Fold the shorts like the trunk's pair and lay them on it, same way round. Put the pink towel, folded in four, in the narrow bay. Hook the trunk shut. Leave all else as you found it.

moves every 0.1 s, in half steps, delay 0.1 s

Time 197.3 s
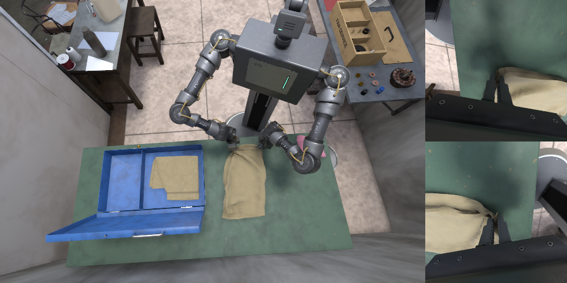C571 R528827352525596488496514599010e454734369 L566827353476596485507486401007e601742307

R493432465497502501500 L493432461496506498500e471400469
R491432457496504500500 L493432449496506498500e496400469
R492432455496506500500 L493432449496506500500e515416472
R494432456496506500500 L494432447496506500500
R493430458496506500500 L493430449496506500500
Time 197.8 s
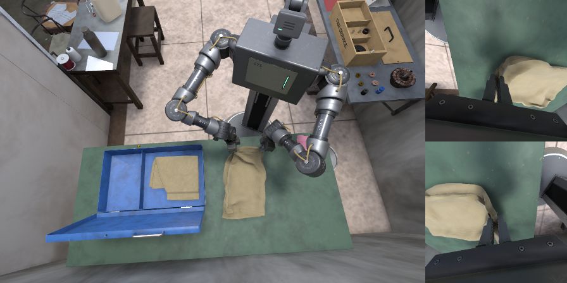C571 R526810343525595484498517599010e453720365 L565810344475595484502484401007e598720300

R493432458496506500500 L493432449496506500500
R491432457496506500500 L490432450496506500500
R489434456495506502500 L489434452494506499500
R488436458495506502500 L489436452494506499500
R487438460493506501500 L488438453493506501500
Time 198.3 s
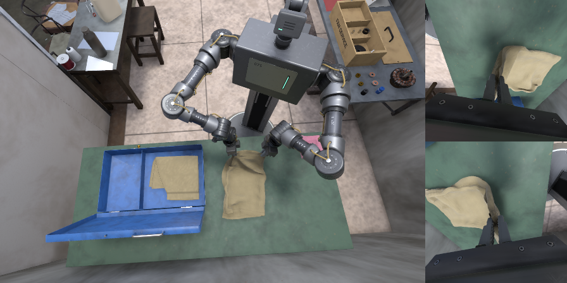C571 R524793332524595479503521598010e452707363 L563793331474595481497480402007e607701295

R486438461493504501500 L486438452493504501500
R487438460493504501500e499450502 L486438452491504500500
R485438459493506501500e495450504 L486438452491506500500
R487438460493506501500e501452503 L486438452493506501500
R488440462493504501500 L489442456493504501500
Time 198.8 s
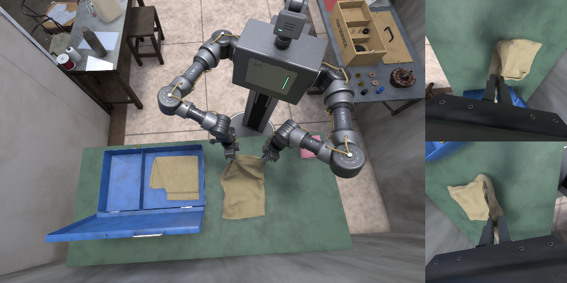C571 R521776321522593472508527596010e451692363 L559775318473593476492473404007e617684295

R492462476496502500500 L493464474
L497484489
L496496498498502499500
L498500499
L500500500
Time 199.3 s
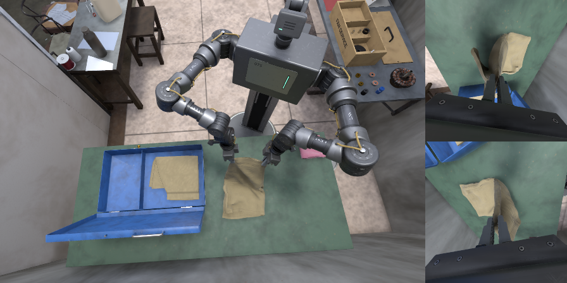C571 R519769317522593469509530595010e451689364 L558769313473593474491471405007e619680295

hold
hold
hold
hold
hold
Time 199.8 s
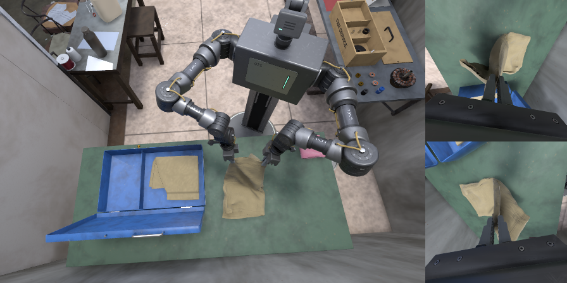C571 R519769317522593469509529595010e451689364 L558769313473593474490470405007e619680295

hold
hold
hold
hold
hold
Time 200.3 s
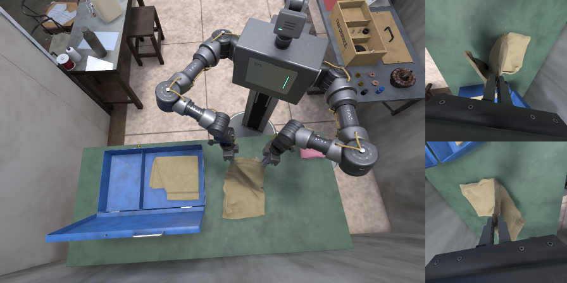C571 R519769317522593469509529595010e451689364 L558769313473593474490470405007e619680295

hold
hold
hold
hold
hold
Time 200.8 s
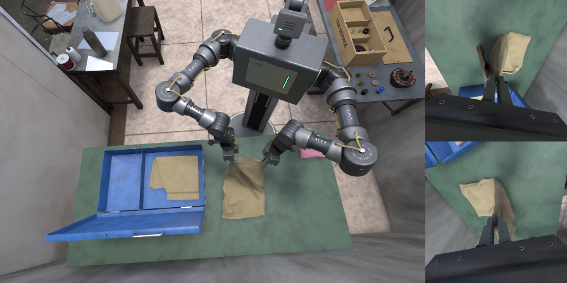C571 R519769317522593469509529595010e451689364 L558769313473593474490470405007e619680295

hold
hold
hold
hold
hold
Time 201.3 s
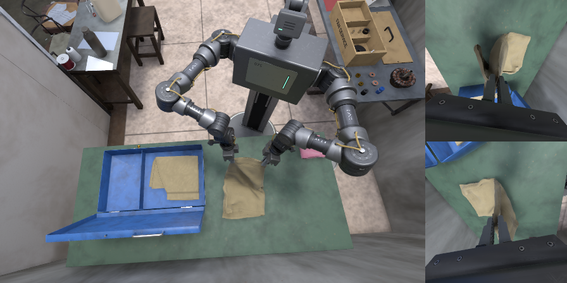C571 R519769317522593469509529595010e451689364 L558769313473593474490470405007e619680295

hold
hold
hold
hold
hold
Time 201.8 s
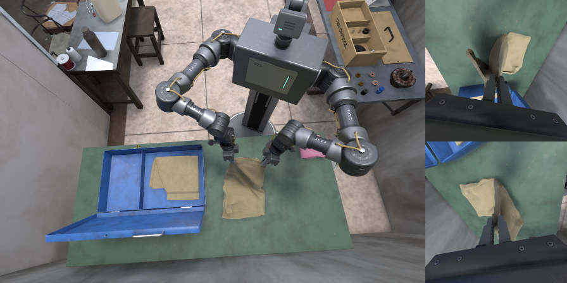C571 R519769317522593469509529595010e451689364 L558769313473593474490470405007e619680295

hold
hold
hold
hold
hold
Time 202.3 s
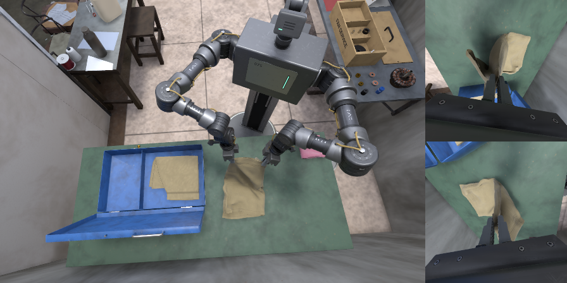C571 R519769317522593469509529595010e451689364 L558769313473593474490470405007e619680295

R507504474496498500500 L508504477496498500500
R516508447491496500500 L515508454493496501500e530506498
R520512431488496501500 L521512439490494502500
R521512430488496501500 L522512435488494501500
R520512431488496501500 L522512437488496501500
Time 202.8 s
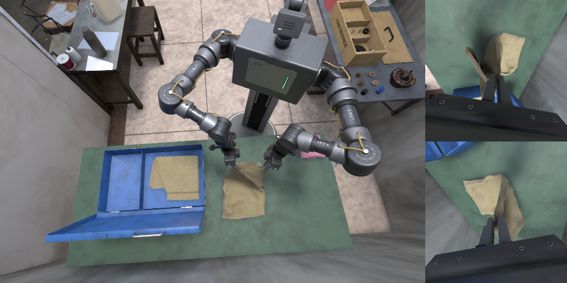C571 R522771307523591465507535594010e456693360 L560771304473591468493466406007e625683295

R519512433488496501500 L520512440488496501500
R519512433488496501500 L520512440488496501500
R518510439488496501500 L520510445488496501500
R511506461e523506487 L514506464
Re510500494 L506502485496498500500
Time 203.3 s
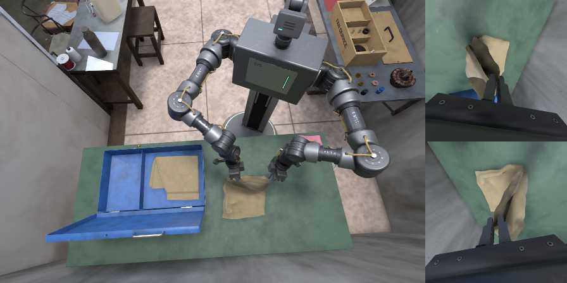C571 R526774292523588458503542591010e463697356 L565774290474588460496458409007e633687294

R501498498
hold
hold
R500500500
hold
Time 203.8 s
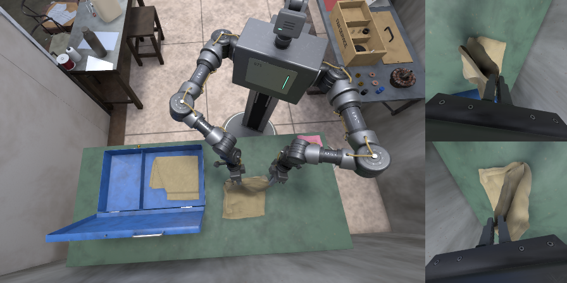C571 R527774290523587457503544590010e464697355 L565774288474587459497457410007e634688294

R499500502 L500498500
R497498505 L496498503 B501500502
R495498509 L495498509 B503500504
R496500512 L496498512499502502500 B505500507
R495502513500502500500 L496500512 B506500510
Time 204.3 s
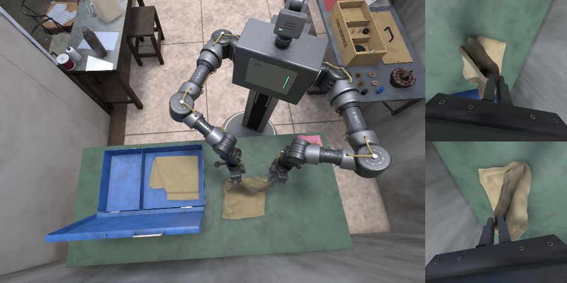C571 R527774290524587457502544590010e463697355 L565774288474587458498457410007e633688294

R494500520500504500500 L495500513500502500500 B508500513
R492498525500504500500 L491500518500504500500 B509500515
R484498530500504500500 L484498523498506499500 B510500517
R478500534500506500500 L479500527498506499500 B512500518
R476500537500508500500e476494512 L476498528500506500500 B513500519
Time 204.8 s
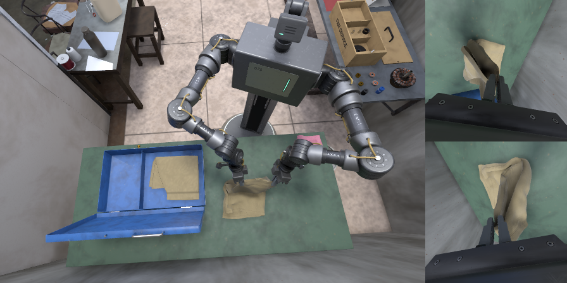C571 R530774289525587458500544590010e462697347 L569774288475587458500456410007e635688293

R472502537500508500500e472492515 L472500528500508500500 B514500521
R473500540500508500500 L471500530500508500500 B514500523
R471500543502508501500 L470500532500508500500 B515500523
R467500546502508501500 L469498534500508500500 B515500523
R464500547500510500500 L466498532500510500500e455492499 B515500523
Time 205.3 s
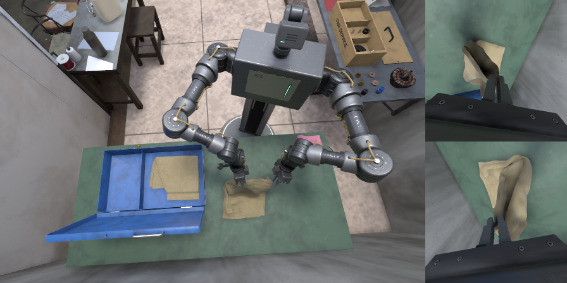C571 R532774288525587458499544590010e458695332 L570774288476587458501457410007e634687289

R464500544500510500500 L464500531500510500500e453490500 B514500523
R464500544500510500500 L464500531498510499500 B514500523
R464500542500510500500 L466498532498510499500 B513500522
R465500541500510500500 L465498529499510502500 B513500520
R466500539502508501500 L467498525499508502500 B512500518
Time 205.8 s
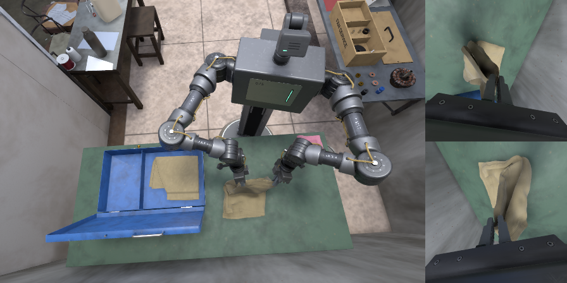C571 R531774288525587458499544590010e456695322 L570774288476587458501456410007e631685287

R466500534502508501500 L467500524500508500500 B511500517
R471500530500508500500 L469500520500508500500 B509500515
R474498529500508500500e487490507 L473498517500508500500 B508500512
R475498526500506500500e487490507 L477498515498506499500 B506500509
R479500518500506500500e486490509 L478498511498506499500 B505500507
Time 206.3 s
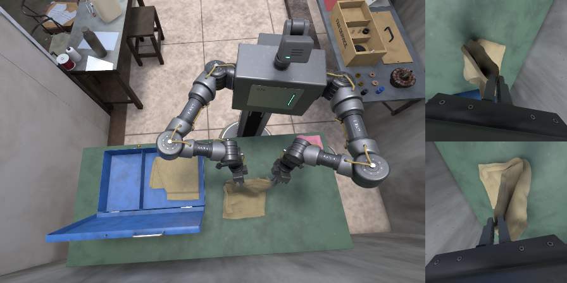C571 R530774289525587458500544590010e455693313 L568774288475587458500457410007e629686285

R482502513e490494506 L482500509 B503500504
R485500508500504500500e494496503 L485498503499504502500
R488498505e495502502 L490498502
R493498505500502500500 L493498501500502500500
hold
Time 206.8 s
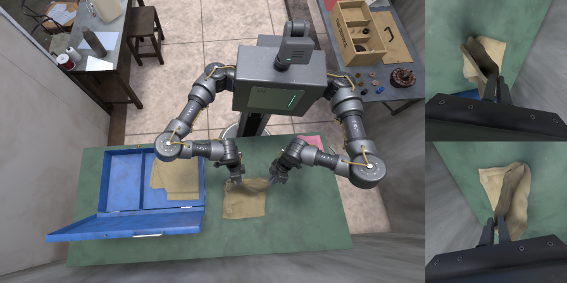C571 R527774290524587457503544590010e454692311 L565774288474587458498456410007e627686285

hold
hold
L500500500
R500498500
hold
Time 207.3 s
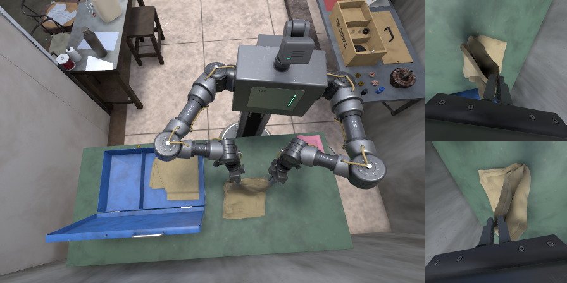C571 R526774290524587457503543590010e453692312 L565774288474587459497457410007e626686285

L502498501
hold
L500500500
hold
hold
R503506486 L502502492500496500500
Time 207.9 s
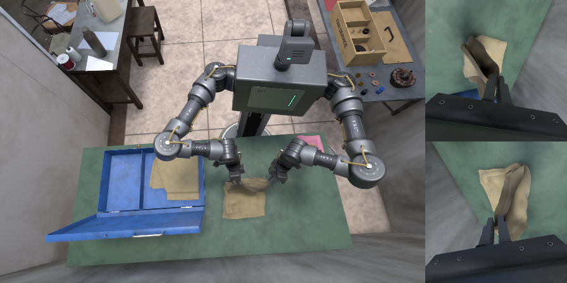C571 R526774290524587457503543590010e453692312 L565774288474587459497457410007e626686285

R506514467503500499500 L506506480502492501500
R509520453504502497500 L509510471502488501500
R509522448 L508512468504486502500
R510522446503502499500 L508512468503486504500
R511522449503502499500 L507512470501488503500
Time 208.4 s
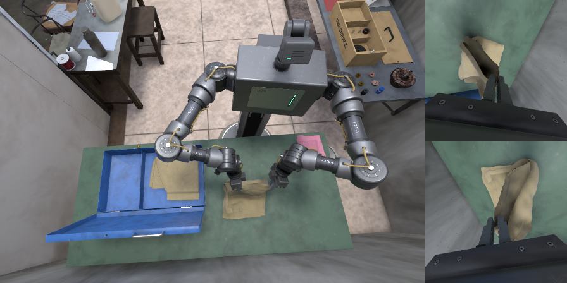C571 R528779279524588459504541591010e453698311 L566777282477588459507459409007e630689285

R511520449503502499500 L509510471502488501500
R510522451 L509512471502486501500
R509528448501500498500 L506516467502490501500
R510538451501500498500e516522490 L507522465502496501500
R511542452503500499500e522524489 L506526463
